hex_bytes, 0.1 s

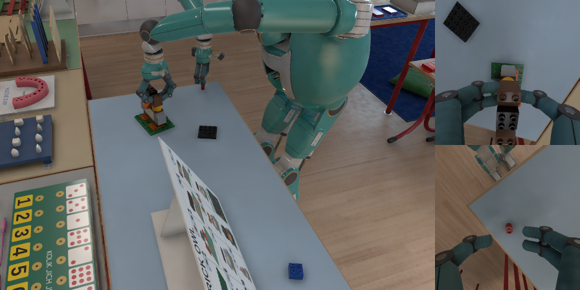R -36 763 1285, -1 100 0, -22 0 -98, 44, tips 0 -31 129, 12 30 130, -12 30 130. L -183 691 1025, -1 100 -3, -80 -3 -60, 25, tips 0 23 128, 12 -19 130, -12 -20 130. Base. Camera 804, 2 65 76, 100 -3 0

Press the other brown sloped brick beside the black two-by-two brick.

800800800800800800A658008008008008008008008008008017FF80C800800800EA8800800800800800800800800800800800800
